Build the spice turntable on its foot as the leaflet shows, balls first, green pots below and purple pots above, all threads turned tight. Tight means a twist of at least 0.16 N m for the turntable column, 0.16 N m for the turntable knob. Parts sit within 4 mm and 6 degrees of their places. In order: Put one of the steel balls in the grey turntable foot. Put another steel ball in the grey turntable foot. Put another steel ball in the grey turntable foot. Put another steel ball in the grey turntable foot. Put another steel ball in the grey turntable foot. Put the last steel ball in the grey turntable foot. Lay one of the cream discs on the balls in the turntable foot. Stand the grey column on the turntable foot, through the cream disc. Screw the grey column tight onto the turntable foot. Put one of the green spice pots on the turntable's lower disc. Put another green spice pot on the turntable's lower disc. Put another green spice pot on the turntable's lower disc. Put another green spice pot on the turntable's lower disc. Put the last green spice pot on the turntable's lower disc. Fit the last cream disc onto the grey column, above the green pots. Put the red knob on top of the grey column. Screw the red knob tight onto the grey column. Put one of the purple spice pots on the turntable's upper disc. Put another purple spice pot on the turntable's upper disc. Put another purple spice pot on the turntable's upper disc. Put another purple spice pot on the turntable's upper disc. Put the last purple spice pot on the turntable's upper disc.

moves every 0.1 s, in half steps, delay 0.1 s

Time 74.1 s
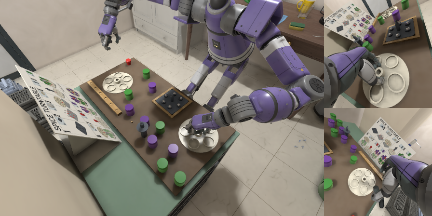C553 R437614434500600500457500410032t516515608i516579609m506543574r490541566e464581527 L535655335500600500598500480034t515477624i524429626m507428625r490460566e628614352

Lt500496500i500506500m500505500
Lt500501500i500506500m500505500
Li500506500m500505500
L500500500500502500500t500499500i500501500m500501500
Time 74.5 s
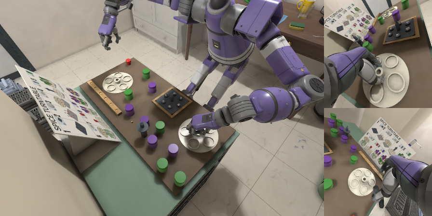C553 R437614434500600500457500410032t516515608i516579609m506543574r490541566e464581527 L535655335500600500598500480027t515476624i524434626m507433626r490460566e628614352

Lt501490498i499503499m499502499r500500499
Lt501482496i499504498m499504498r500500497
Lt501480495i499507497m499506497
L500496500t501483495i499509497m500507497r500500497
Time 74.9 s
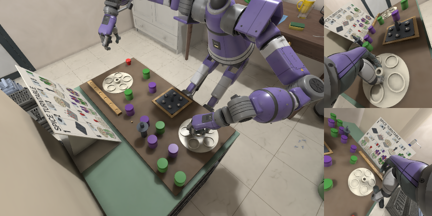C553 R437614434500600500457500410032t516515608i516579609m506543574r490541566e464581527 L535655335500600500598500479024t515474624i524435626m506434625r490460564e627614352

L499480501500496500500i499510497m500508497r500500497
L497460503500494500500t502484496
L493440510500488500500r500500497
L487428523501482499500r500500497
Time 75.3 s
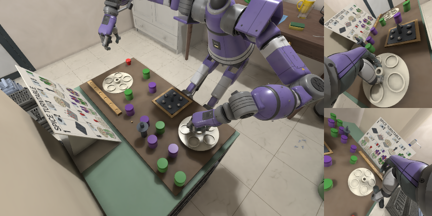C553 R437614434500600500457500410032t516515608i516579609m506543574r490541566e464581527 L535649336500600500598500483023t515473624i524435625m506435625r490460561e628613352

L475430545501474499500
L463444564500472500500r500499498
L456466577500470500500
L452484584501468501500
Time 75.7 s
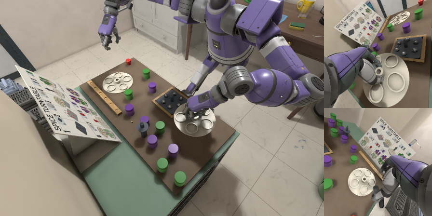C553 R437614434500600500457500410032t516515608i516579609m506543574r490541566e464581527 L529636346501600500600499501023t515473624i524435625m506435625r490459558e624611350

L449496590501468501500r500499499
L449498587501470501500
L449500587500470500500
L453500580500474500500r499499499
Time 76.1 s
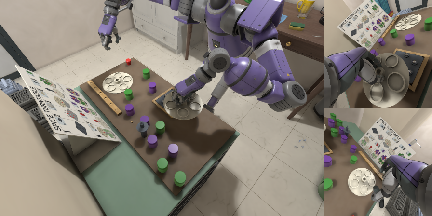C553 R437614434500600500457500410032t516515608i516579609m506543574r490541566e464581527 L519635364500600500597500524023t515473624i524435625m506435625r490458557e610616348

L459502574500478500500
L467506559500482500500
L476512543500488500500e447512510
L483516530e468508508
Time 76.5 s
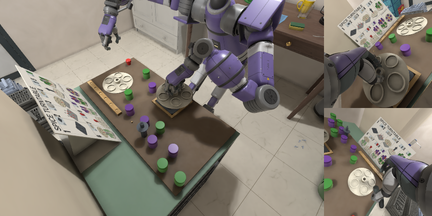C553 R437614434500600500457500410032t516515608i516579609m506543574r490541566e464581527 L511636379500600500592500538023t515473624i524435625m506435625r489457556e591622350

L491512516500498500500
hold
hold
hold
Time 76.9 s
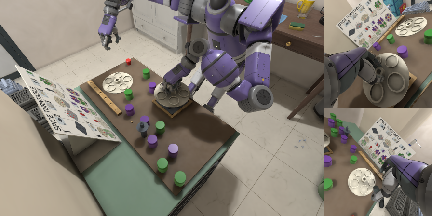C553 R437614434500600500457500410032t516515608i516579609m506543574r490541566e464581527 L509638382500600500592500540023t515473624i524435625m506435625r489457556e586623351

L500508500
L501516501499500499500
L503520500
L500518500
L500518500
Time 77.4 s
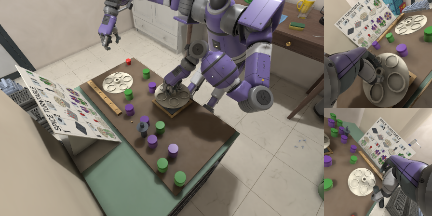C553 R437614434500600500457500410032t516515608i516579609m506543574r490541566e464581527 L509641382501600499592499540023t515473624i524435625m506435625r489457556e587624352

L500518500500498500500
L500518500
L500520500
L500520500
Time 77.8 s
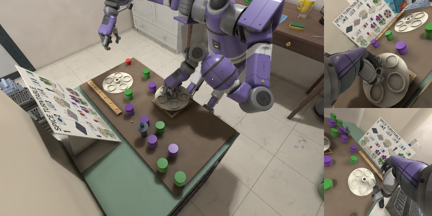C553 R437614434500600500457500410032t516515608i516579609m506543574r490541566e464581527 L509645382501600499591500541023t515473624i524435625m506435625r489457556e589626352

L500514500
L500510500
L500506500
L500504500
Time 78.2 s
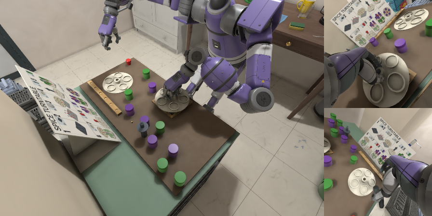C553 R437614434500600500457500410032t516515608i516579609m506543574r490541566e464581527 L509648382501600499591500541023t515473624i524435625m506435625r489457556e590628353

hold
hold
hold
hold
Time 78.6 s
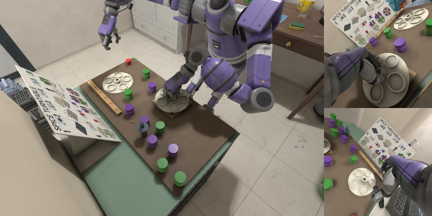C553 R437614434500600500457500410032t516515608i516579609m506543574r490541566e464581527 L509649382501600499591500541023t515473624i524435625m506435625r489457556e590628353

Rt500500501i500501502m500500501 Li498510497
Rt501496507i500506509m500501510
Rt501488513i502516514m499510530
Rt498479514i504522513m499538547
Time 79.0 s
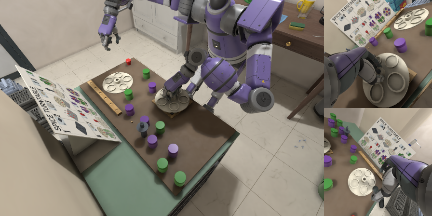C553 R437614434500600500457500410036t516512612i515584615m506543580r490541566e464581527 L509649382501600499591500541023t515473624i524435625m506435625r489457556e590628353

Rt499479508i505515507m500553540
Rt500486502i506506502m501547520
Rt500494499i505503499m502531503
Rt500497499
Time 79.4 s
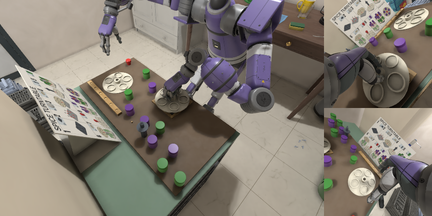C553 R437614434500600500457500410094t516490624i522602625m505596626r490541566e464581527 L509649382501600499591500541023t515473624i524435625m506435625r489457556e590628353

Rm501507500
hold
Rm500501500
hold
R500500497t500508502i500493502m500497500 Lt501487497i498508498m500505498
R508504480500498500500t500514501i500487501m500492500 Lt500496499i499503499m500502499
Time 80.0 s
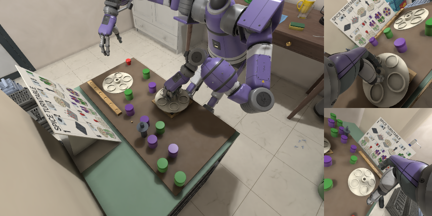C553 R437614434500600500457500410096t515488623i524606624m507606625r490541566e464581527 L509649382501600499591500541023t515473624i524435625m506435625r489457556e590628353

R518508457500496500500t500516501i500485501m500488500e486486465 Lt500501500i500499500m500499500
R527510432500494500500t499512500i500489500m500488500e480480448 Lt500501500i501499500m500499500
R534512417500494500500i500490500m500488500 L500496500500502500500t500501500i500498500m500498500
R536514408500492500500t500506500i500495500m500489500 L500478500t500502500i500498500m500498500
